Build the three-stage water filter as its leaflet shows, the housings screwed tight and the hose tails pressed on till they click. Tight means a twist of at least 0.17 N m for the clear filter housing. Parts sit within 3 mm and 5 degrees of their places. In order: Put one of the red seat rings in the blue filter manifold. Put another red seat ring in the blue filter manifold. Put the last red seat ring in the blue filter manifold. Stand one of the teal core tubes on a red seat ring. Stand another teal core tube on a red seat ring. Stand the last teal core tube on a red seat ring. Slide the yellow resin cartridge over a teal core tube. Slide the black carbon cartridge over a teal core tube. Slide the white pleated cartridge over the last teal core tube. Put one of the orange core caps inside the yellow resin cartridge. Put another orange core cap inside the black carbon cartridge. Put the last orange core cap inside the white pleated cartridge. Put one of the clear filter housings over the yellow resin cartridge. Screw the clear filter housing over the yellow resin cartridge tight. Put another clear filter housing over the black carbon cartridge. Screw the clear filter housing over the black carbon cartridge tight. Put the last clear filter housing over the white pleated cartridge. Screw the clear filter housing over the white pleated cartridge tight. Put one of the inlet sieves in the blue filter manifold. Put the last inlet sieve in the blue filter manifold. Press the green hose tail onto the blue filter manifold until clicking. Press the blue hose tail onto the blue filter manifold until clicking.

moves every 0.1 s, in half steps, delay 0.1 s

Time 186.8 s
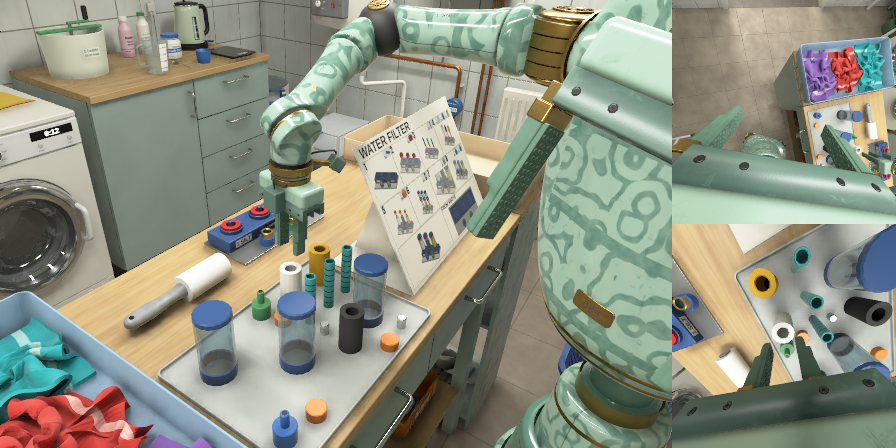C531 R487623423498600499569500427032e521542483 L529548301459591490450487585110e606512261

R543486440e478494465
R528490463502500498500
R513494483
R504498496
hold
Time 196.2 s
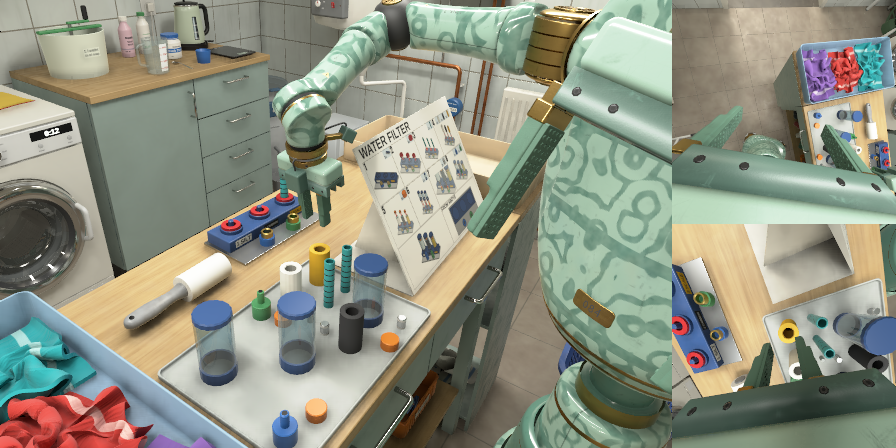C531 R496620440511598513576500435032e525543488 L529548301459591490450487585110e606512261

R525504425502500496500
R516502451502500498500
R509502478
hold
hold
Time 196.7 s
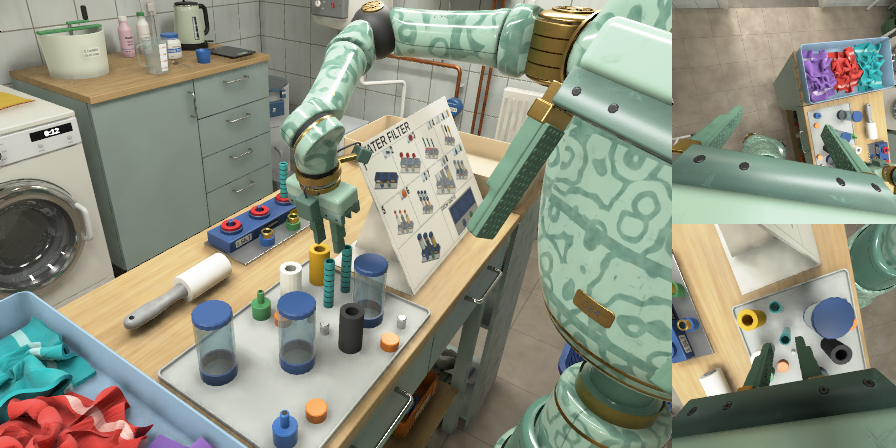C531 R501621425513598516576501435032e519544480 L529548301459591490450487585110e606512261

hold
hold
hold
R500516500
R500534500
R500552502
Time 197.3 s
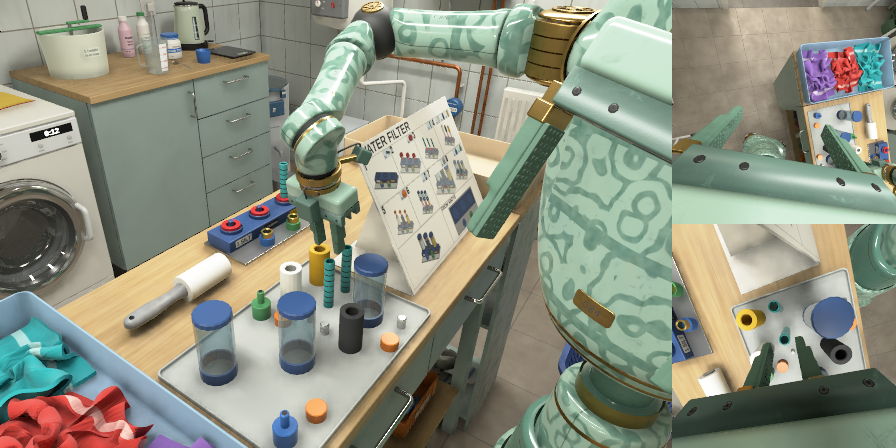C531 R500623425513598516576500435032e519545479 L529548301459591490450487585110e606512261

R500560502
R500552502
R502532500
R502514500
hold
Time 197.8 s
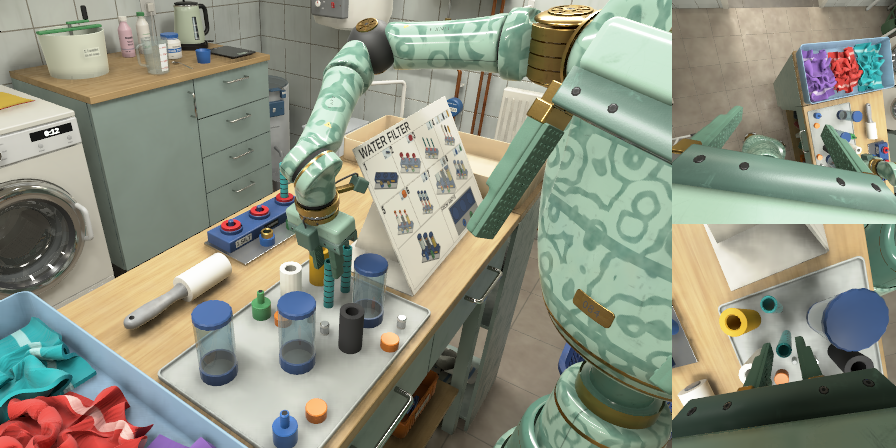C531 R500635426513598516576500435032e518550477 L529548301459591490450487585110e606512261

hold
R500498500500498500482
hold
R502500500500500500500
hold
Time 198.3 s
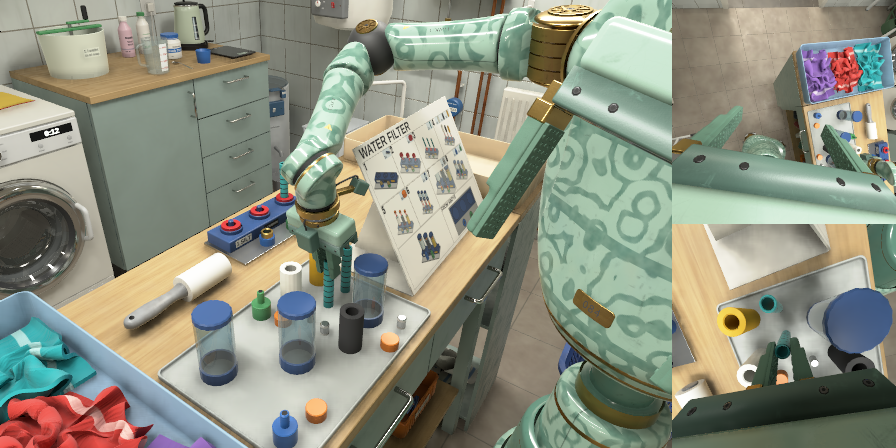C531 R500635426513598516576500435018e518550477 L529548301459591490450487585110e606512261

hold
R500500500500500500494
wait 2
R500484500
R500464502
R498434504
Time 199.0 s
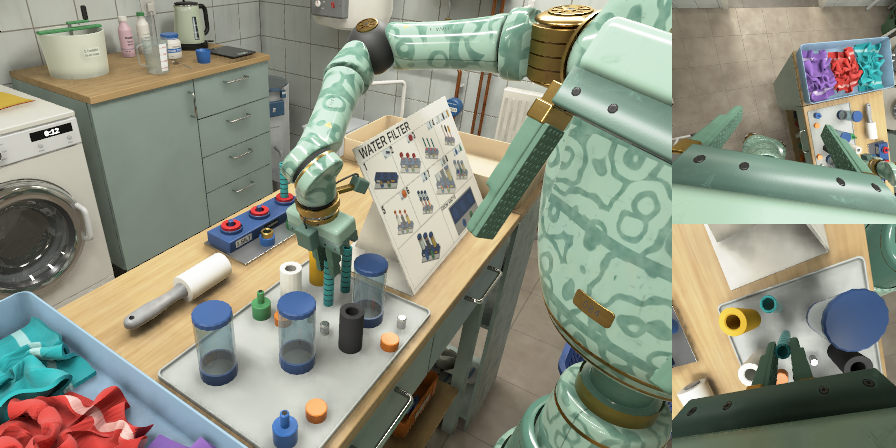C531 R500631426513598516576500435018e518549478 L529548301459591490450487585110e606512261

R494412510500498498500
R483406531500494498500
R470416553500490498500
R459444576502488500500
R450472590502484500500
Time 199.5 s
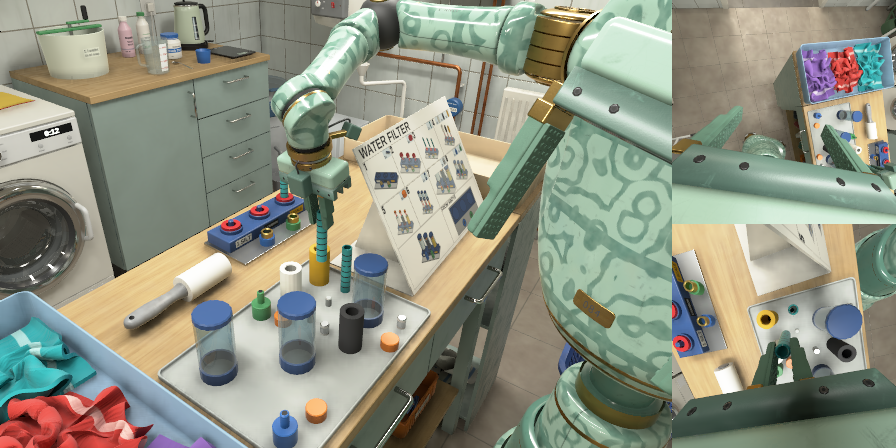C531 R493610438512598517581500442018e524539487 L529548301459591490450487585110e606512261

R448496596502482500500
R448508596500482500500
R446512600500482500500
R446512600502482500500
R446512600502480500500
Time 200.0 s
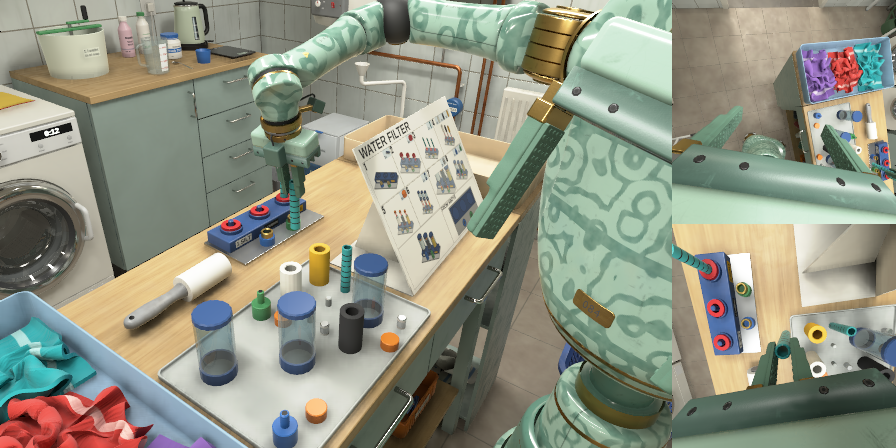C531 R480612461510598518589499454018e530540494 L529548301459591490450487585110e606512261

R446512598502480502500e502498504
R446512596500482502500
R446512598500482502500
R448512596502482500500
R450510590502482502500
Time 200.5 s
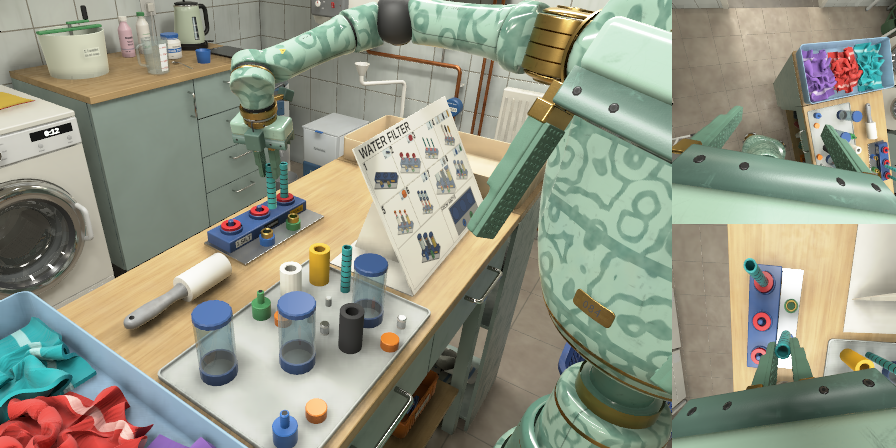C531 R467616487507598519595499470018e529540493 L529548301459591490450487585110e606512261

R461508568502486502500
R474504543502492502500
R487502521
R496500506500498500500
hold
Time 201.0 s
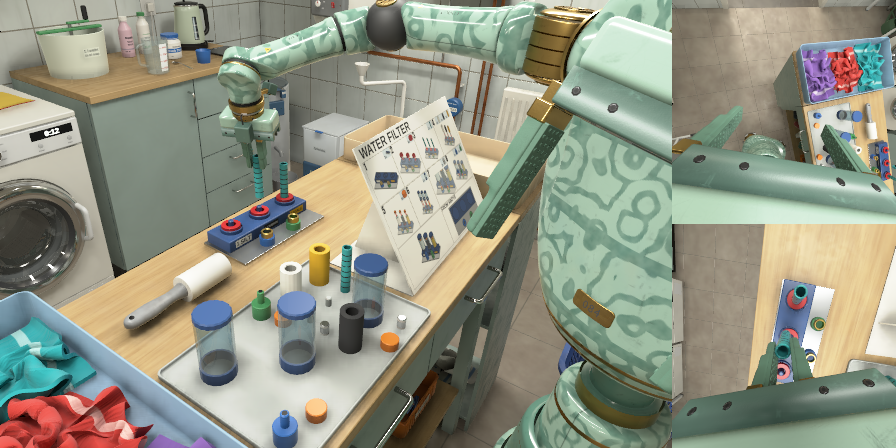C531 R461617497505598520597500476018e527542490 L529548301459591490450487585110e606512261

hold
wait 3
R502504490500500502500
R501510482
R501516482500500502500
R501518486
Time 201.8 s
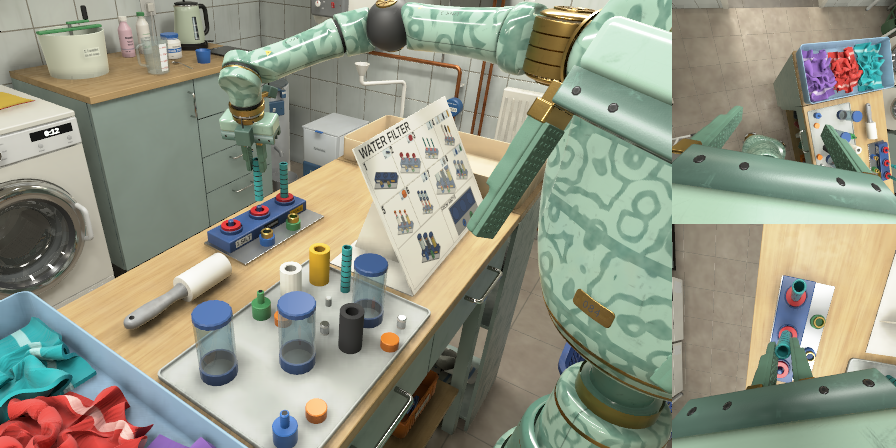C531 R461619494504598520597501476018e526543490 L529548301459591490450487585110e606512261

R502518494
R500516498
R500520500
R500526500
R500526500
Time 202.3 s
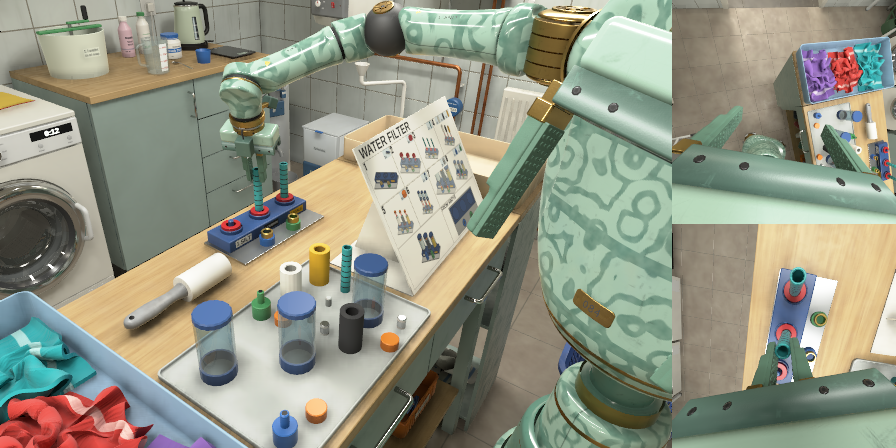C531 R460626494504598520597501476018e525545489 L529548301459591490450487585110e606512261

R502518500
R502508500500500502500
R502502500
hold
hold
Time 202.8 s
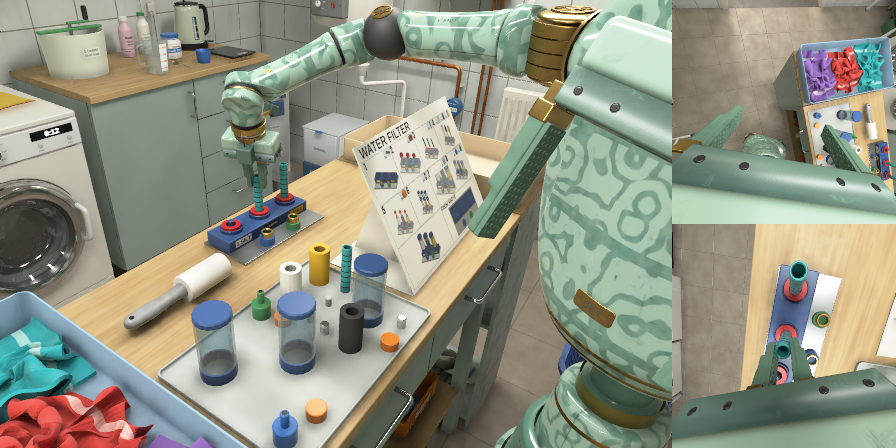C531 R461627494504598520597501476018e525546488 L529548301459591490450487585110e606512261

R500502500500500500510
hold
hold
hold
R502496500
R502482500
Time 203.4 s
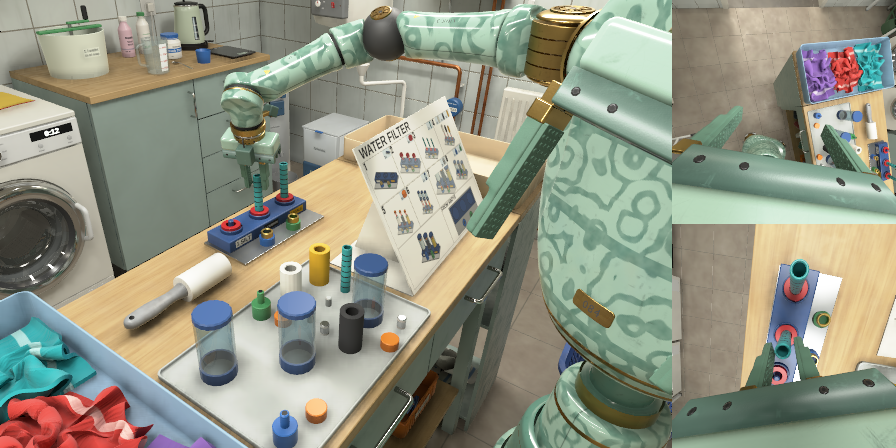C531 R461628493504598520597501476028e525546488 L529548301459591490450487585110e606512261

R500464500
R502436498
R508414492500498498500
R521406477500494498500
R534412460502490498504
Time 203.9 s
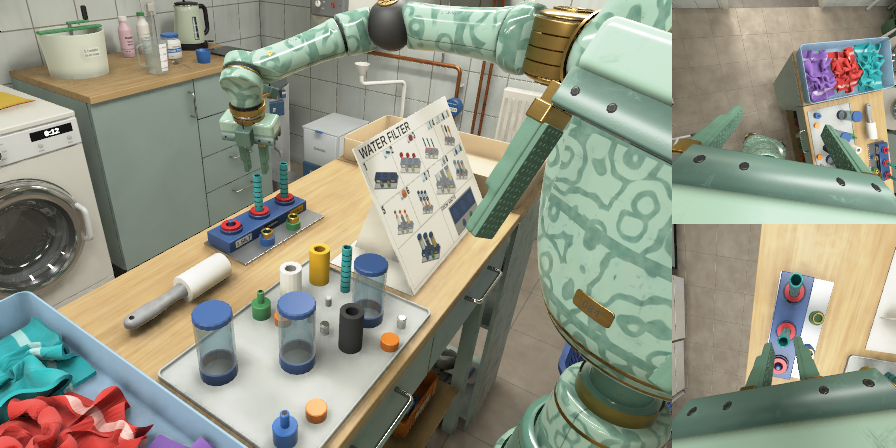C531 R462610491503598520598501478028e530539493 L529548301459591490450487585110e606512261

R548428442502484498500
R557444429504480498500
R563454423504480496500
R565458421504480496500
R567462421504478498500
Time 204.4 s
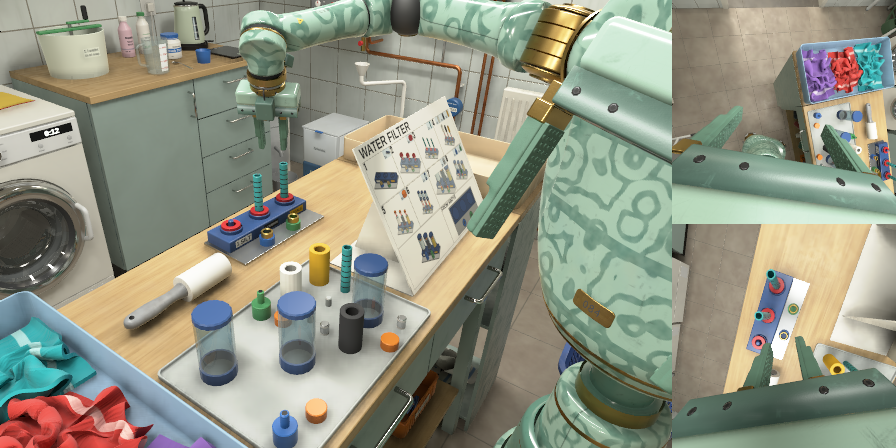C531 R477595474500597524600501495032e537536500 L529548301459591490450487585110e606512261

R567462421504478498500
R567460421504478498500e498482494
R567460421504478498500
R567460419504478498500
R567464419502478498500
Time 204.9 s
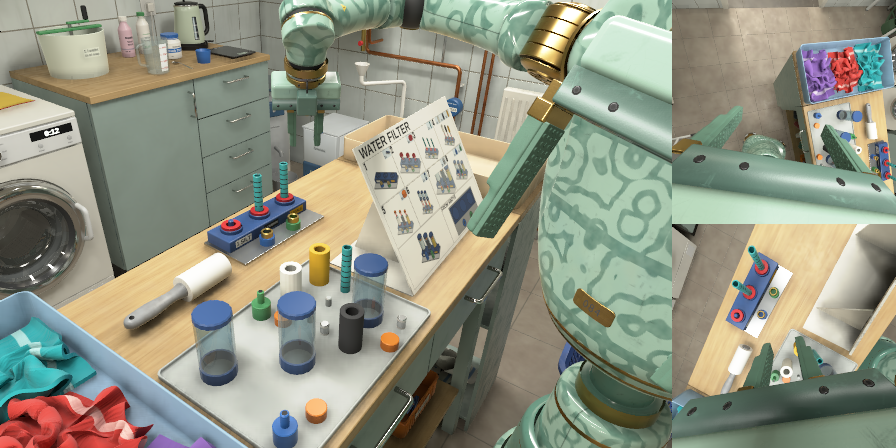C531 R492586456495596528599501513032e536532499 L529548301459591490450487585110e606511261

R565482421502480498500
R561506427504480500500
R548548446502484500500
R533584465500490498500
R519606481500496498500
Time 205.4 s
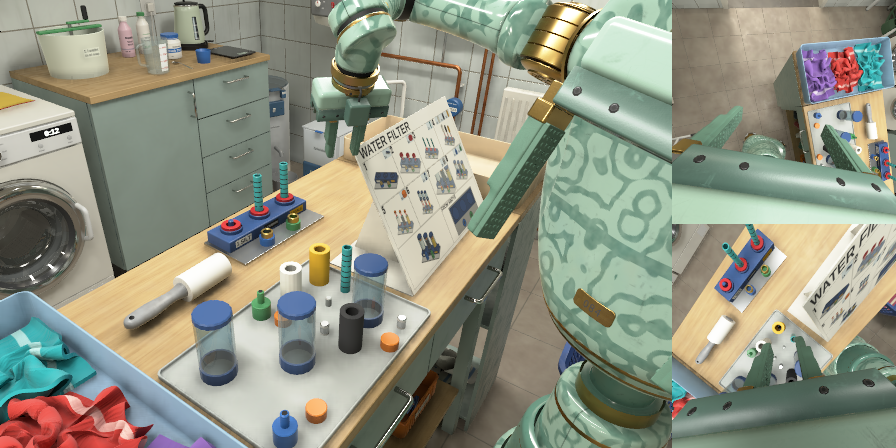C531 R506589439490595529596501529032e529531492 L529548301459591490450487585110e606511261

R512612489
R508608496500498500500e481534481
R506600498
R504576498498498500500
R504550500
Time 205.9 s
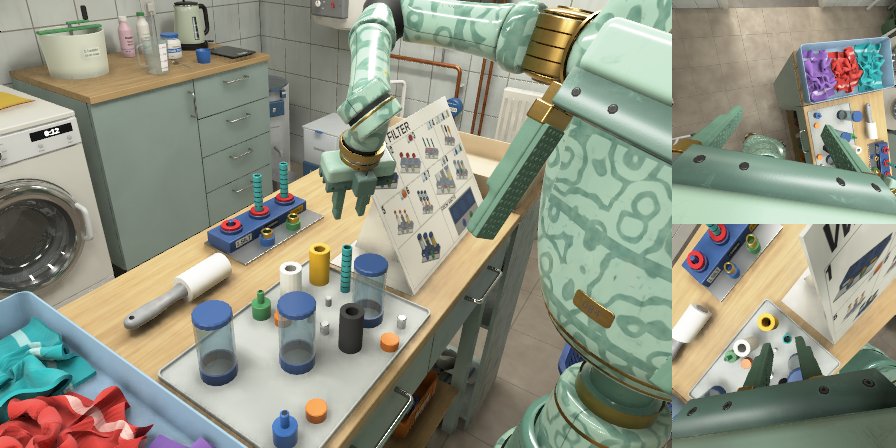C531 R508616437491595530595500531032e524540487 L529548301459591490450487585110e606512261

R502524500
hold
hold
hold
hold
R500516502
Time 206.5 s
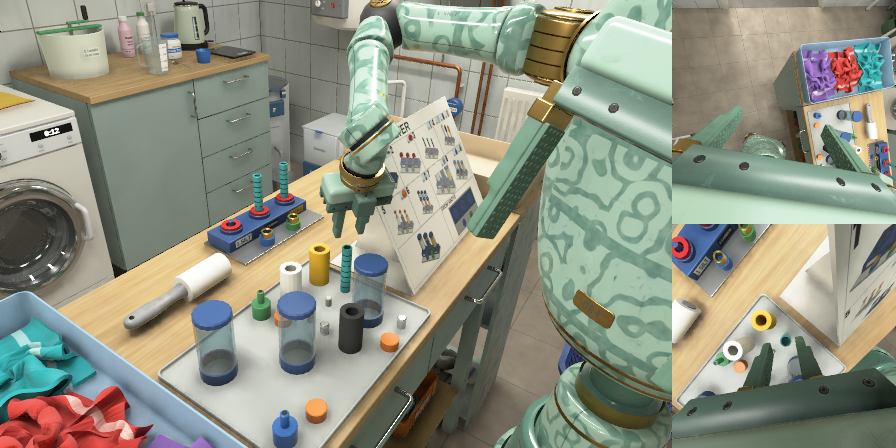C531 R508621436490595529595500531032e524542487 L529548301459591490450487585110e606512261

R500534500
R502554500
R502562500
R500550502
R500530500
